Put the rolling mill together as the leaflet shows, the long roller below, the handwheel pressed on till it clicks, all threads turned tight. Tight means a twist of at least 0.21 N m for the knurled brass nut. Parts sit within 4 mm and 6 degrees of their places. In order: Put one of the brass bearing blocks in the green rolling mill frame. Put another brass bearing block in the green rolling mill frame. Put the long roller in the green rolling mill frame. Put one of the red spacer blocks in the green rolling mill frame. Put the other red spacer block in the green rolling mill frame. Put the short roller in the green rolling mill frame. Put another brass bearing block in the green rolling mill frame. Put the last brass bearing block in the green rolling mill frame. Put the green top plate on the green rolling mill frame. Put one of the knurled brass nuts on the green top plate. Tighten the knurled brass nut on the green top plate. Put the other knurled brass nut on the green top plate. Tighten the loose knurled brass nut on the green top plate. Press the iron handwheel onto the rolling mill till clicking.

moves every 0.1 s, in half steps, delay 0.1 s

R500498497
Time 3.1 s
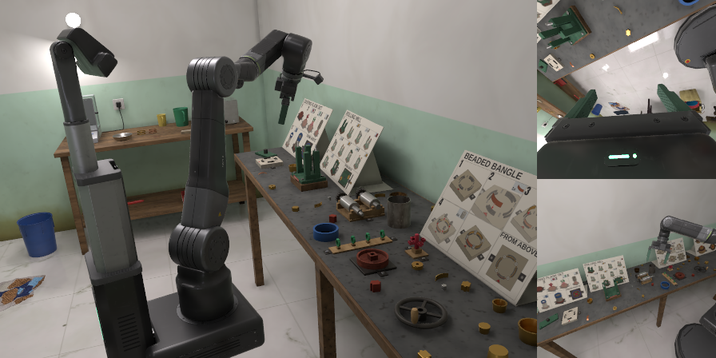C518 R502571647475592531486528405110e457526557

R500504497
R500516497e500518500
R500532497e500536500
R498546499e500544500
R498550499e498542499
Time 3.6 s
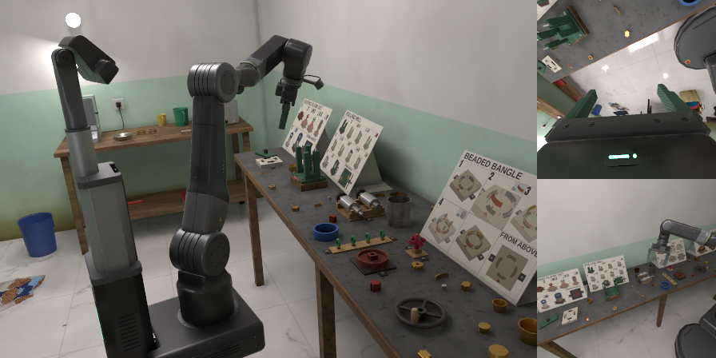C518 R502578647475592530486528405110e457532557

R500546497e498542499
R500542497e498542499
R500538497e500542500
R500536497e500542500
R500524497e500540500
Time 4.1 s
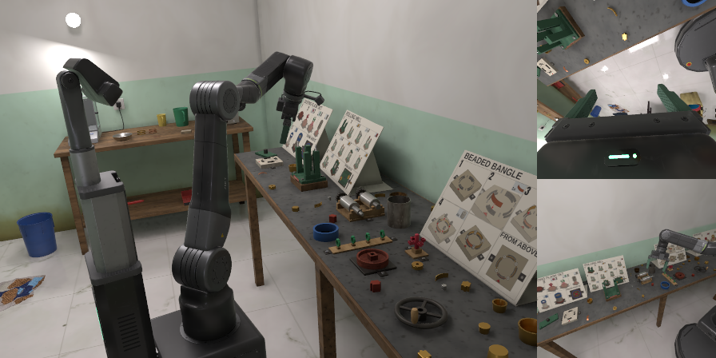C518 R502589647475592530486528405110e457541557

hold
hold
hold
hold
hold
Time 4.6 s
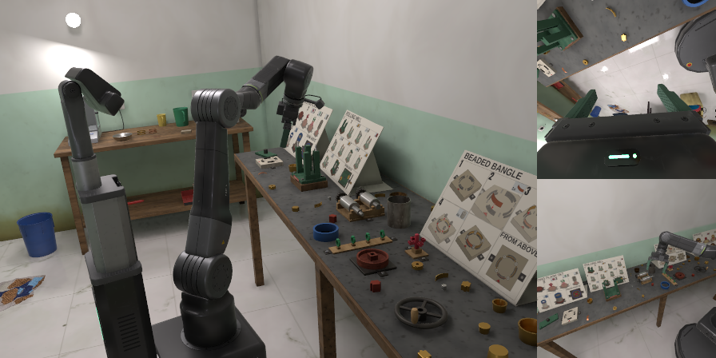C518 R502591647475592530486528405110e457546557

R513506478500504493460
R531514453500510483460
R545518429501516474460
R554520416502520470500
R560522408500522468460
R562524402500524468460
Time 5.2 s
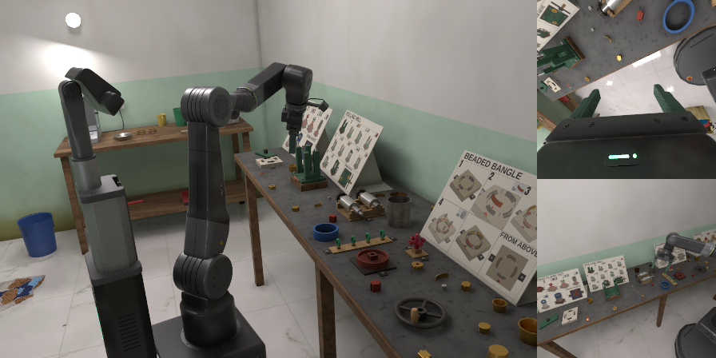C518 R512595631497594533480532407076e450542542

R563526400501524467462
R561524399501524467500
R559524399501522471500
R558524397501522474500
R558524397501522474500
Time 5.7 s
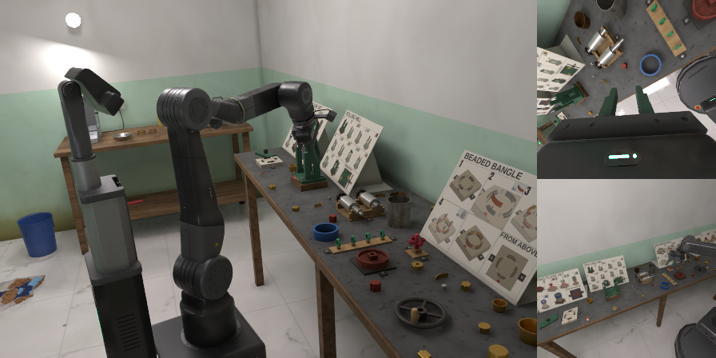C518 R527602608526591532471539412032e441541529

R555524397503522475500
R552524395501522478500
R550524394499522480500
R548526394500522483500
R545526395499520484500
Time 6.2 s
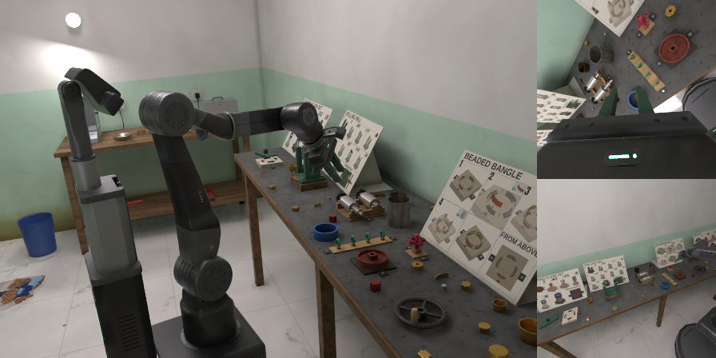C518 R541608580550583526464547419032e432541522

R541524397497520490500
R536522403496520492500
R529520420496516495500
R521518432497512498500
R522518427496514499500
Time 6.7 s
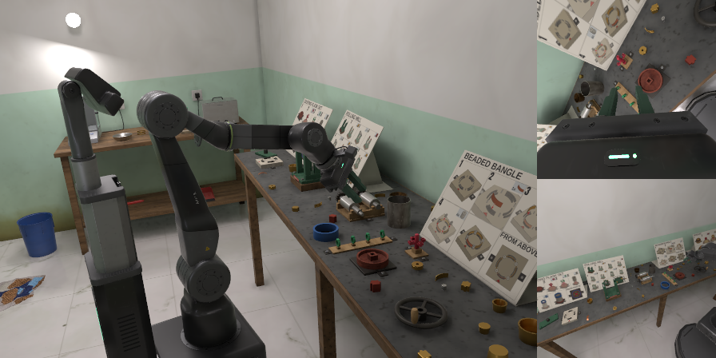C518 R551615553560578515455549426032e431541524

R524522414494516501500
R526526401497518505500
R524526392497520508500
R522528388499520509500
R518528388501518513500
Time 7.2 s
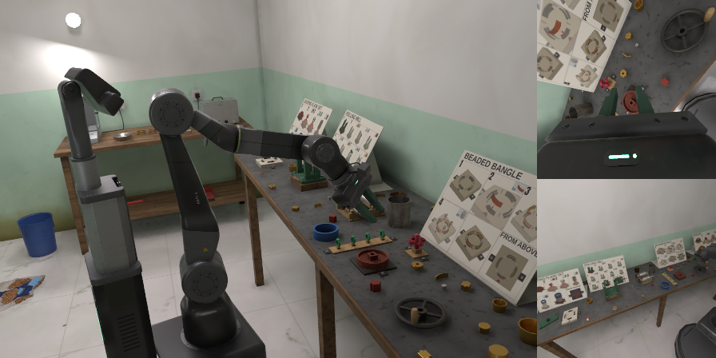C518 R557621528559581504442545432032e438541528

R516530387501518516500
R515530388502518518500
R512530389502518521500
R508530388504518525500
R505530389506518526500
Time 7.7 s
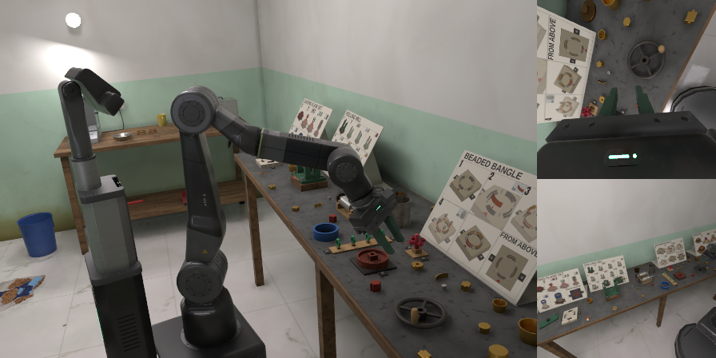C518 R561628501547588498427537442032e451541527

R504530390505518528500
R501528394504518529500
R499526401505516531500
R498522420504514525500
R498518437502510521500
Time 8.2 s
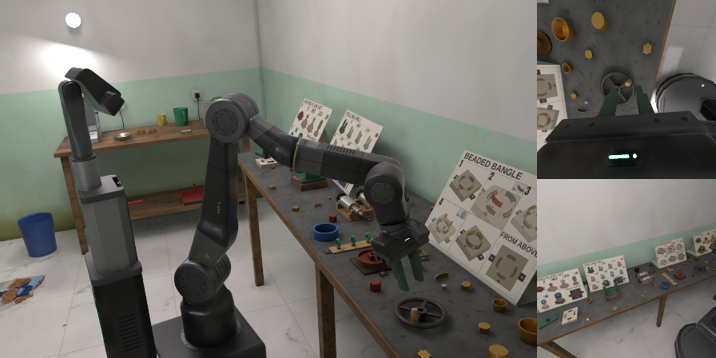C518 R561637470520598499411517458032e476548515

R495522441502510521500
R495536438502510521500
R495552448502510518500
R498562464501506513500
R498566482500504507500
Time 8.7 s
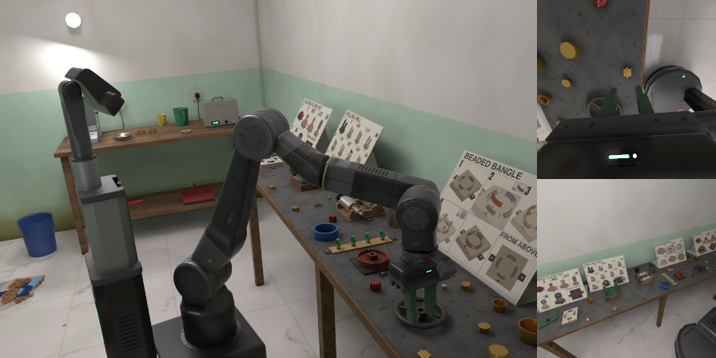C518 R561645456503600500406503466032e488554506

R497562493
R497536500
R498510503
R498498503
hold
